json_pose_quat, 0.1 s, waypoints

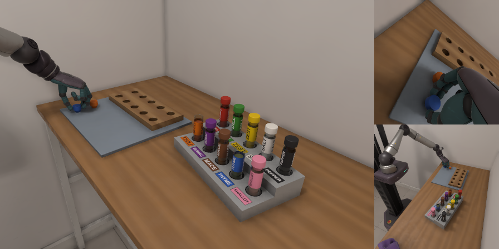R 437 460 35, 0 0 -100, 99 -10 0, 26, tips 15 27 125, 24 67 125, 7 68 125, -10 40 66, -21 39 59. Base. Camera 184 -438 435, 57 67 -48, 77 -64 2
{"arm": {"position": [0.437, 0.460, 0.035], "rotation": [0.001, 0.743, 0.669, -0.001], "gripper": 0.026, "thumb": [0.015, 0.027, 0.125], "index": [0.024, 0.067, 0.125], "middle": [0.007, 0.068, 0.125], "ring": [-0.010, 0.040, 0.066], "little": [-0.021, 0.039, 0.059]}, "base": [0.000, 0.000, 0.000]}

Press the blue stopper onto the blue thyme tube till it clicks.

{"arm": {"position": [0.437, 0.460, 0.034], "rotation": [0.000, 0.744, 0.668, -0.001], "gripper": 0.008, "thumb": [0.015, 0.029, 0.124], "index": [0.023, 0.066, 0.125], "middle": [0.007, 0.061, 0.125]}}
